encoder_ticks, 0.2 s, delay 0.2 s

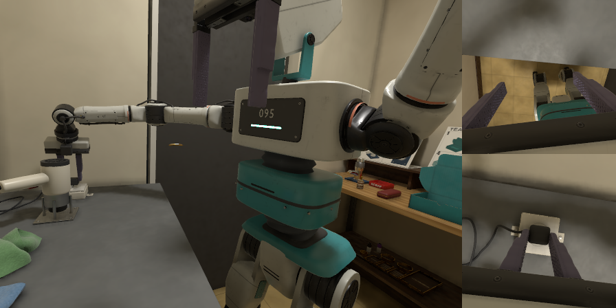R joints 89 58 -95 44 -105 85 -88, 500 -662 81, -7 -32 -95, -97 23 0, 39. L joints 145 27 -106 95 139 -97 64, 357 103 380, 0 0 -100, 0 -100 0, 128. Torso joints 371. Base. Camera 562 375 351, -63 -76 -16, -77 63 7
3057,2703,963,2552,855,3016,1042,39,3700,2351,837,3130,3629,943,2779,128,371,0,0,2048

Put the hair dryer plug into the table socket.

3021,2685,965,2515,870,2985,1030,29,3697,2343,836,3121,3629,941,2778,128,370,0,0,2048
